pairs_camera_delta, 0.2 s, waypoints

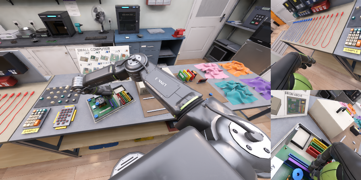R -189 53 627, 0 67 74, 83 -41 38, 0, tips 15 42 124, 24 51 126, 6 52 125, -10 41 60, -21 41 54. L -566 243 253, 0 67 74, 89 34 -31, 96, tips 15 12 123, 21 -106 124, 4 -106 125, -13 -107 122, -28 -104 102. Base. Head -28 48. Camera 571, 0 -67 -74

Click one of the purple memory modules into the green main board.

R: position x=+0 y=+2 z=+3 rotation rx=+0.0 ry=+0.0 rz=+0.0 thumb thumb_x=+1 thumb_y=+3 thumb_z=-1 index index_x=-1 index_y=-3 index_z=-1 middle middle_x=+0 middle_y=-1 middle_z=-1 ring ring_x=+0 ring_y=+0 ring_z=+0 little little_x=+0 little_y=+0 little_z=+1 | L: position x=+0 y=+0 z=+0 rotation rx=+0.0 ry=-0.1 rz=+0.0 | base forward=+0 left=+0 turn_left=+0.0
